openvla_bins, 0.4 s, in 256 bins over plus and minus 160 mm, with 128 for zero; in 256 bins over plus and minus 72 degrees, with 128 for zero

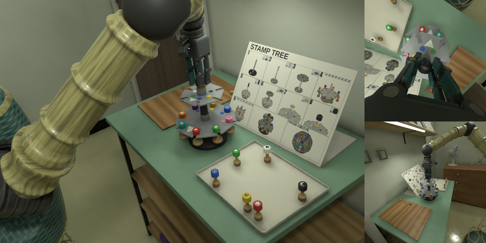R 57 -139 1194, 15 83 54, -66 -32 68, 28. Base. Camera 779, -15 -83 -54

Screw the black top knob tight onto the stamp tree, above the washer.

128 131 130 128 131 130 0 128 128 128
